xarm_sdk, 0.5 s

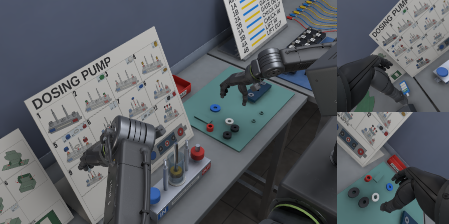R 476 -294 125, 2 0 -100, 100 9 2, 65, tips 12 0 104, 18 78 106, 3 78 105, -11 79 102, -23 79 90. L 438 277 302, 0 0 -100, -100 0 0, 81, tips 13 10 103, 18 -89 104, 3 -90 105, -11 -90 102, -24 -88 86. Base. Camera -7 587 934, 50 -56 -66, -76 -65 -2
right.set_servo_cartesian([476.2, -293.9, 125.3, 179.1, 0.3, 95.4])
right.set_gripper_position(685)
right.move_thumb(12.3, 0.2, 104.3)
right.move_index(17.7, 77.7, 105.5)
right.move_middle(3.0, 77.8, 105.2)
right.move_ring(-10.7, 78.6, 101.7)
right.move_little(-22.8, 78.8, 89.8)
left.set_servo_cartesian([437.7, 277.0, 302.1, 179.9, 0.0, -90.0])
left.set_gripper_position(850)
left.move_thumb(12.6, 10.4, 103.3)
left.move_index(17.7, -89.1, 104.2)
left.move_middle(3.4, -89.6, 105.2)
left.move_ring(-10.5, -90.1, 102.1)
left.move_little(-23.7, -87.9, 85.7)
base.move(0.0, 0.0, 0.0)

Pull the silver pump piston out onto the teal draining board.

right.set_servo_cartesian([464.7, -165.4, 162.3, 178.6, -0.2, 98.8])
right.set_gripper_position(691)
right.move_thumb(12.4, -0.7, 104.3)
right.move_index(17.6, 77.9, 105.5)
right.move_middle(3.0, 78.0, 105.2)
right.move_ring(-10.7, 78.8, 101.7)
right.move_little(-22.8, 78.9, 89.7)
left.set_servo_cartesian([437.9, 277.3, 302.0, 179.9, -0.1, -90.0])
base.move(0.1, 0.0, 0.0)
